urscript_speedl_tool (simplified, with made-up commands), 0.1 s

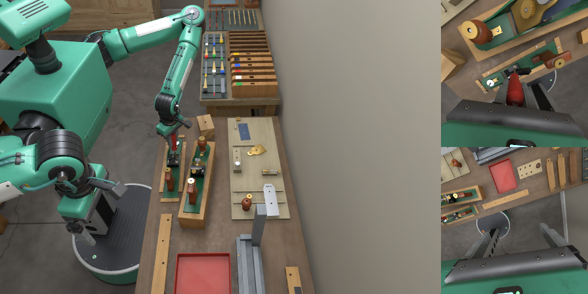R -274 594 315, 0 100 0, -12 0 -99, 110. L -212 936 846, -1 100 1, -61 0 -79, 27. Base. Camera 1116, -1 76 65, 100 1 0

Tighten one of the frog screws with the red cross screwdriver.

right: speedl(in_tool([0.000, 0.000, 0.000, 0.00, 0.00, 0.00]), a=5)
right: rq_move(0)
left: speedl(in_tool([0.000, 0.000, 0.000, 0.00, 0.01, 2.12]), a=5)
left: rq_move(255)
set_base([0.000, 0.000, 0.00])
